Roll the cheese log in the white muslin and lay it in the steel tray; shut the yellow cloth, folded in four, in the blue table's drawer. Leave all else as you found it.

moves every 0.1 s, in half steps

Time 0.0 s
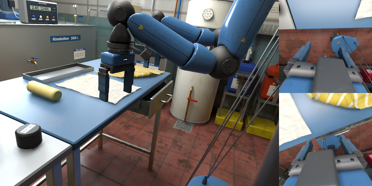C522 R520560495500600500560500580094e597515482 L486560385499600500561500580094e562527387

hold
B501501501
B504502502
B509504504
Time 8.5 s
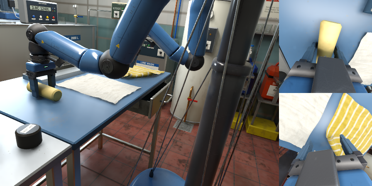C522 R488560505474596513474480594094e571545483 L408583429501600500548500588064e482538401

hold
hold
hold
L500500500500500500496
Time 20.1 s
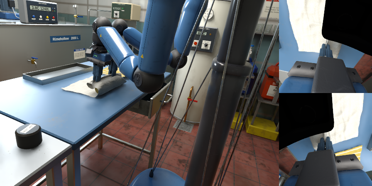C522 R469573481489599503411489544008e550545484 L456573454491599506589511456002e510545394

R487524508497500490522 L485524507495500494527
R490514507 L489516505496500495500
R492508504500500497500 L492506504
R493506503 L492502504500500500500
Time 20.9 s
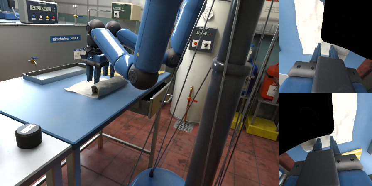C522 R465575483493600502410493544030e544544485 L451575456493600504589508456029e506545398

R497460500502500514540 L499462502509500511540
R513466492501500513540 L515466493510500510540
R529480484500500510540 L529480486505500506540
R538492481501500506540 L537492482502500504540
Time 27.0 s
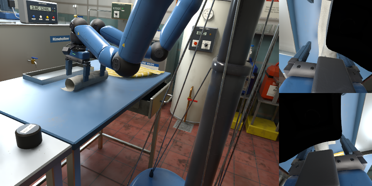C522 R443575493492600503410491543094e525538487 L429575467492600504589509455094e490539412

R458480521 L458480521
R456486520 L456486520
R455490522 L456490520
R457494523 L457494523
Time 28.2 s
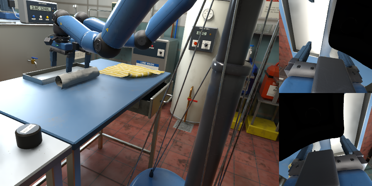C522 R423569503490599505411489544090e507528492 L409569477490599505589511456084e474528423

R562492468504500508500 L564492469506500509500
R564498469504500508500 L565498468504500508500
R557500472504500508500 L558500470503500507500
R534502483 L533502484502500504500
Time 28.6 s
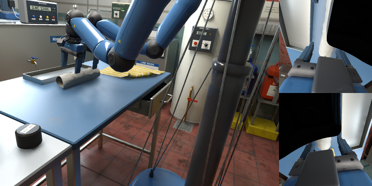C522 R437568497483598508412481543076e522537488 L423567470483598508588519456076e487537414

L511502495
R499500502500500500500 L500502500500500500500
hold
R500500500
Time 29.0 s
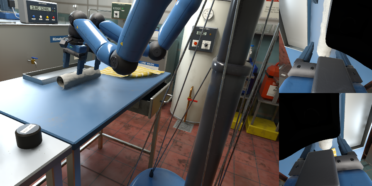C522 R438568496483598508412481543076e523538487 L424568469483598509588519456076e489538413

hold
hold
L500498500
hold
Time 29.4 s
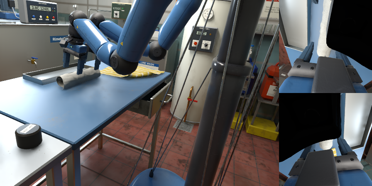C522 R438568496483598508412481543076e523538487 L424568469483598509588519456076e489538413

hold
R501524498500506497497 L497526500498504499497
R501548498498510496500 L496550502498506499500
R500554500 L496554502500506497500
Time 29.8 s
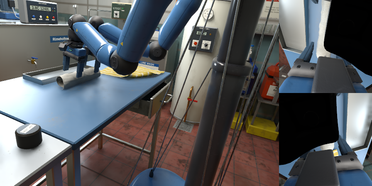C522 R438572496484598509413482546076e524538487 L424572470484598508587518454076e489538412

R495548504500502500497 L496546502500504497500
R495538504500500500497 L496538502500502500497
R496528502 L496528502
R499514502499500502497 L497514500500500500497
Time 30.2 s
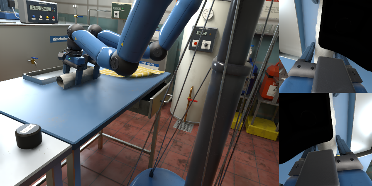C522 R437582497485599508413483547070e524538487 L422582470485598508586517452070e489539412

R500504500
R500500500502500501497 L500500500500500500497
hold
R500498500500500500497 L500498500500500500497
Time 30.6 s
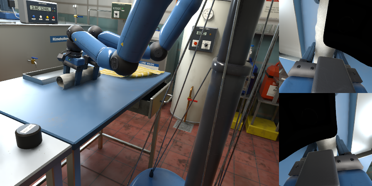C522 R437583497485598509414482547064e525538487 L422583470485599508586517452064e489538412

R500498500
R500498500500500500497 L502500501500500500497
hold
R501500498500500500497 L501500498500500500497
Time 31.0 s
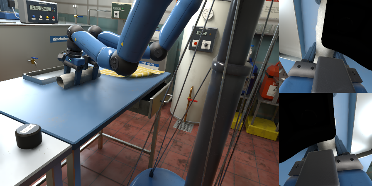C522 R437583497485598508414483547058e525538487 L422583470485599508586517452058e489538412

hold
R500500500500500500497 L500498500500500500497
hold
R500500500500500500497 L500500500500500500497
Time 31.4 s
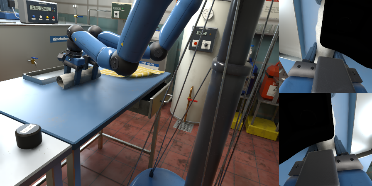C522 R437583497485598508414482547054e525538487 L422582470485599508586517452054e489538412

hold
R503500500500500500497
R503498500 L500498500
R500488500 L500488500
R500474500 L497472500502500501497
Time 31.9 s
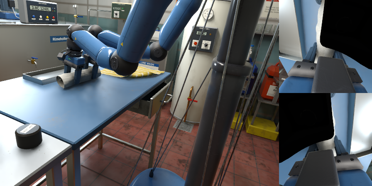C522 R437581497485598508414482548054e525538487 L422581470485599508586517452054e489538412

R493446503500500500497 L492446504502500501497
R484424508 L484426508
R461432521500498500500 L462432519500498500497
R437454534500496500500 L440450533
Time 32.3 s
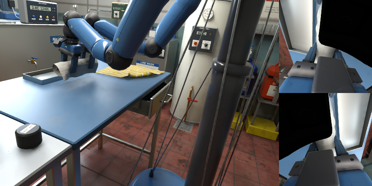C522 R433569499484598508414482547053e518535489 L418569472485598509586518452054e483535416

R421476542 L422474540500496500500
R414492545500496500500 L414492545500496500500
R414502545 L414500545
R418506543500498500500 L420504544500498503500
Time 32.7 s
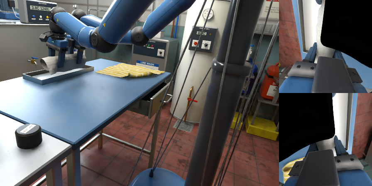C522 R414566509485598508413483545053e501523493 L400566482485599508587517454054e469523427

R426512538500498500500 L426512538
R437518534 L437516534502498501500
R464512519 L464510519
hold
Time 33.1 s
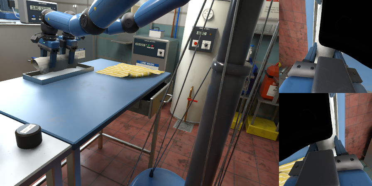C522 R400570516485599508412483545053e488508498 L386570489485599508587517454054e458508434

hold
R504498498 L504496498
hold
hold
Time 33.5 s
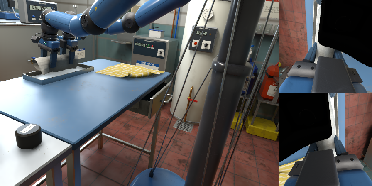C522 R401569515485598508412483545053e488509498 L387569489484598508587518455054e458509434

hold
hold
hold
R500498500
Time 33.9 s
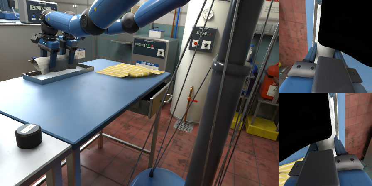C522 R400570516485599508412483545053e488509498 L387570489485598508587518455054e458509434

hold
R500498500500500500497
hold
hold
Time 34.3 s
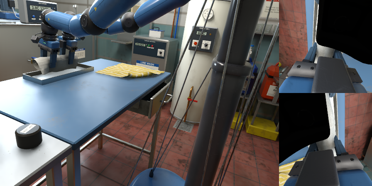C522 R400570516485599508412483545053e488508498 L387569489484598508587518455054e458509434

hold
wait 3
R504520498 L504520498
R507542497 L505542496
R508548496 L508548496
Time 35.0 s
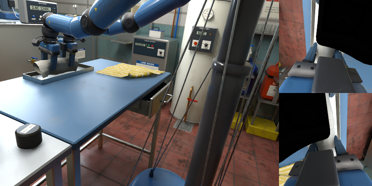C522 R401575515485599508412483545053e488509498 L387574488485598508587518455054e458509434

R508538496 L508538496
R511528495 L511528495
R512520494500500500516 L512520494500500500515
R508510496 L508510496
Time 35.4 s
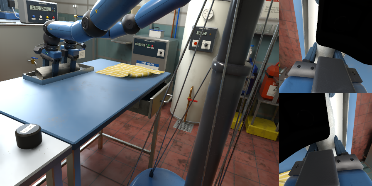C522 R402581515484598508412483545054e489510497 L389581488484598508587518455054e459511433

hold
hold
hold
hold
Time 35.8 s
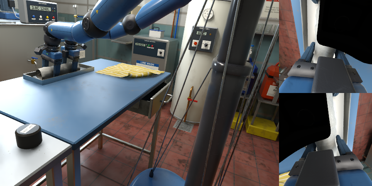C522 R403582514485598508412483545069e490511497 L389582487485598508587518455069e460511433

R503492500 L501492498
R508466496 L506466495
R515438496500500500476 L511440491500500500476
R529430508500498500500 L513432475
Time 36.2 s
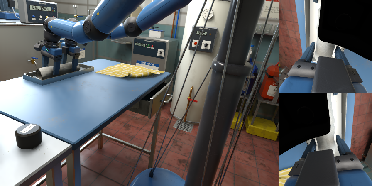C522 R404577514485599508412483545069e492514497 L390577487484598508587518455069e462514431

R544436524 L512436455500498500500
R557450541500498500500 L511450432498496499500
R568460553500496500500 L510460417498496499500
R574466558 L509466411500496500500
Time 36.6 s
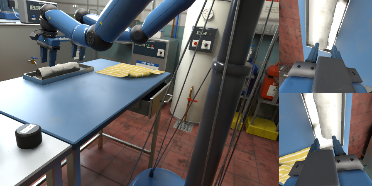C522 R416564522484598508411482543045e502523499 L393563473484598508588518457045e466523423

R569470554501496498500 L509468415500496500500
R543482533 L505482447
R515494510 L501496481
hold
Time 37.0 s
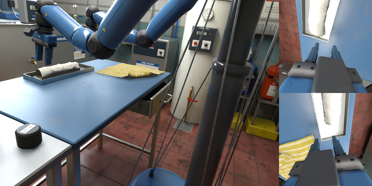C522 R426559529484598508411482541045e508527502 L394559461484598508589518458045e468527417

R499500502 L498500499
hold
hold
hold
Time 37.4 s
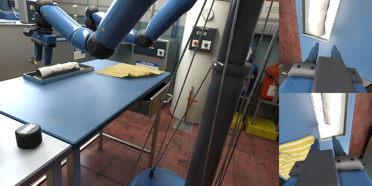C522 R426559530484598508410483541045e507527502 L394559461484598508589518458045e468527417

hold
hold
hold
B499499500
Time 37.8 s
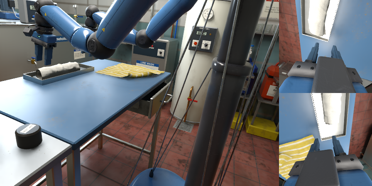C522 R426559530484598508410483541045e507527502 L394559461484598508589518458045e468527417

B497495500
R503498500 B493490500
L503498502 B489484500
B486478500
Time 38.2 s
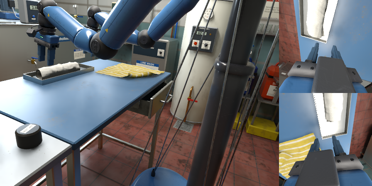C522 R428560531485598508410483541045e512527505 L397560463484598508589517458045e472527419

B483473500
B480470499
B478466499
B475462500
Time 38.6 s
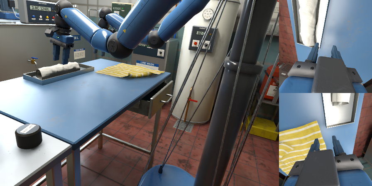C522 R444559541484598508411483541045e525527513 L412559473484598508589518458045e486527428

B473460500
B472458500
B471455499
B470453499
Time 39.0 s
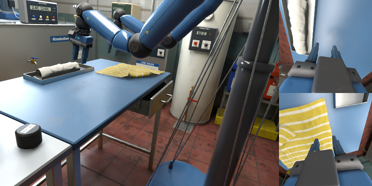C522 R463559552484598508411483541045e545527525 L431559484484598508589518458045e505527440

B469453499
B469454500
B469454500
B471455500
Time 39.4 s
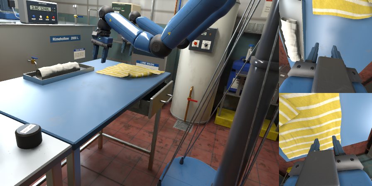C522 R485559566484598508411483541045e566527538 L453559498484598508589518458045e526527453

B472458500
B474461499
B476463499
B478466500
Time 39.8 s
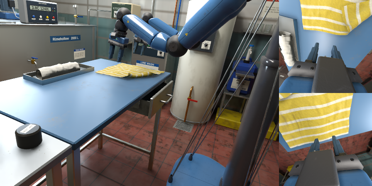C522 R503559577484598508411482542045e585527549 L471559509484598508589518458045e544527464

B480470500
B483475500
B487481500
B490486500
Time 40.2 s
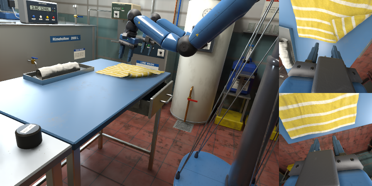C522 R515559584484598508411482542045e596527556 L483559516484598507589518458045e556527471

B494490499
hold
hold
hold
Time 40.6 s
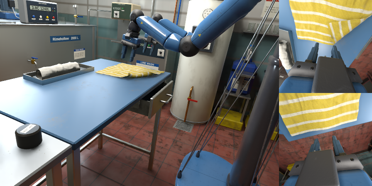C522 R518559586484598508411482542045e599527558 L485559518484598508589518457045e559527473

hold
hold
hold
hold
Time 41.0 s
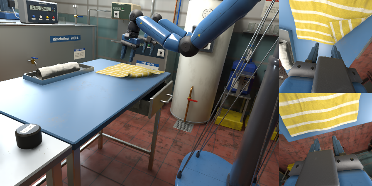C522 R517559586484598508411483542045e599527558 L485559518484598508589518457045e559527473

hold
hold
hold
R493524495498500496500 L491524499496500492467
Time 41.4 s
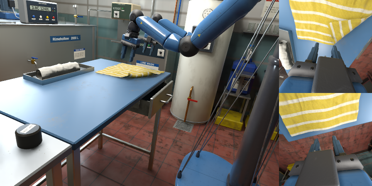C522 R517559586484598508411483542045e599527558 L485559518484598508589518457045e559527473

R486546492494500491500 L482548497493498485500
R481556492494500488500 L478558497493498483500
R480556493495498489500 L475558497491498481500
R483556490495498489500 L475558497491498481500
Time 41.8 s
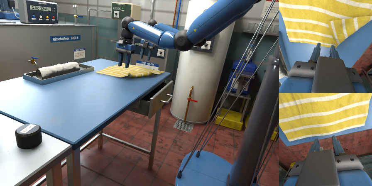C522 R514571584492600504410491542045e594523559 L481571517497600501591503458026e551520476

R483552490495500489500 L480554498492500484500
R484548491496500492500 L485546497494500488500
R487544494497500493500 L490540497496498492500
R495536497498500496500 L497534498
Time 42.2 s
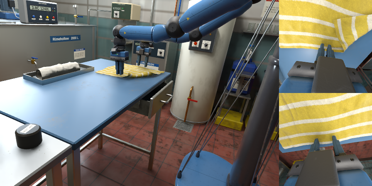C522 R510582583500600501409500542045e587515560 L477582517507600496591492459012e540506481

R501526498 L501526498500500497511
R503514500 L507514497
L512506494500500500522
L515504493
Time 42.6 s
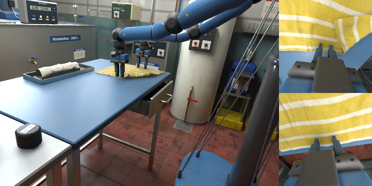C522 R510585582500600500409500542045e586514560 L478585516508600496591491459030e540505481

L512506494500500500515
L512504494
L512506494500500500500
L510508497503500507500
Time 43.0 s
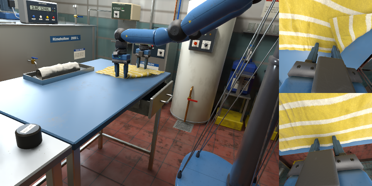C522 R510585582500600500409500542045e586514560 L480585515507600497591493459045e544512479

L506510499505500513500
L504510498506500509500
hold
hold
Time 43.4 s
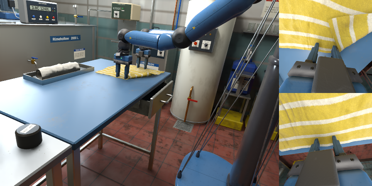C522 R510585582500600500409500542045e586514560 L480585515500600501591501459044e549518476

R500508500500500500490 L503508500498500499490
R500510500500500500490 L503510500498500499490
R500508500498500499490 L503508500500500500490
R500506500498500499490 L501506498500500500490
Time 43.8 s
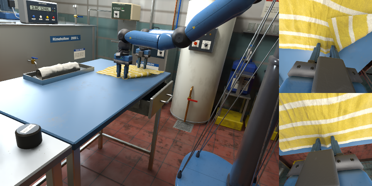C522 R510585582500600500409500542036e585513560 L480585515500600500591500459035e549518476

R500508500500500500490 L500508500500500500490
R500510500500500500490 L500510500501500498490
R500508500500500500490 L501508498501500498490
R500506500 L501506498498500499490
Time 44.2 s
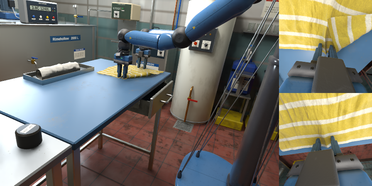C522 R510585582500600501409500542032e585514560 L480585515500600501591500459024e549518476

R500506500498500499490 L500506500498500499490
R502506501498500499490
R502506501500500500490 L503506500500500500492
R503506500500500500492 L503506500500500500493
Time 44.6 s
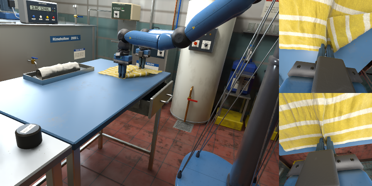C522 R510585582500600500409500542013e586514560 L480585515500600500591500459005e549518476

R501506498500500500494 L501506498500500500495
R500506500
hold
hold
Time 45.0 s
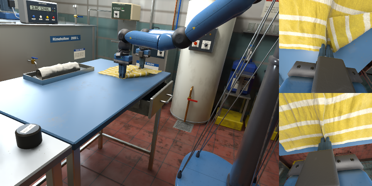C522 R510585582500600501409500542004e586514560 L480585515499600500591501459002e550519476

hold
hold
hold
R502490501 L501490498
R502470501500500503500 L500470500502500501500
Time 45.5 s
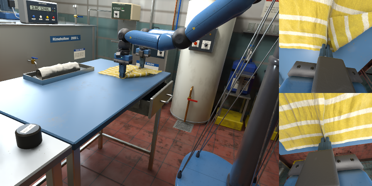C522 R510584582500600500409500542004e586515560 L480584515500600500591500459002e550519476

R500442503505500511495 L494442501506502509500
R502420504507502517500 L493420500508502516500
R503412502509502519500 L494412498509502519500
R499412504511502520500 L490412500508502520500
